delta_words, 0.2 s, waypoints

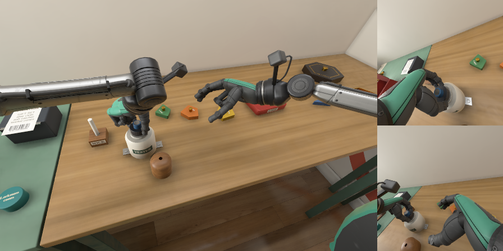R 61 311 367, -78 58 -25, -30 1 95, 78, tips 15 0 124, 24 93 126, 7 93 125, -10 40 66, -22 39 59. L -126 363 333, 3 100 1, 77 -2 -63, 36, tips 14 -22 124, 23 -72 125, 5 -73 125, -10 -43 56, -22 -41 51. Base. Head -17 39. Camera 1283, 3 73 69, 100 -4 0

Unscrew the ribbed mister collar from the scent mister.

R right 0 tipaway 0t500500500i500499500m499500500r500500500l500499500 L down 1 near 1 tipnear 2 ccw 30 tipleft 1 close 15t503472492i498513497m500514496r500500500l500500500 B500500500
